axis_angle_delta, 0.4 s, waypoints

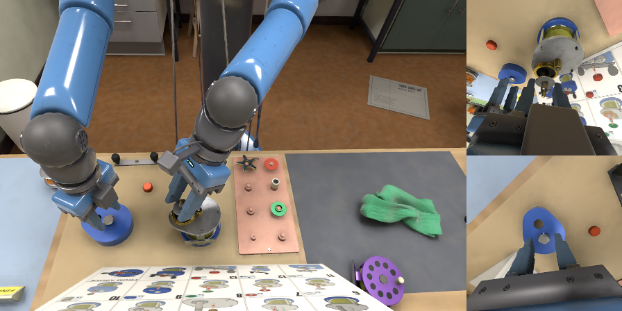R 558 -160 59, 0 0 -100, -95 30 0, 38. L 547 -7 110, 34 -36 -87, 73 69 0, 35. Base. Camera 797 95 600, -61 -3 -79, -10 99 4

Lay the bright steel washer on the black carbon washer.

right position: 0.0 0.0 0.0
left position: 0.0 0.0 -1.4; gripper: 5.0
base: 0.0 0.0 0.0
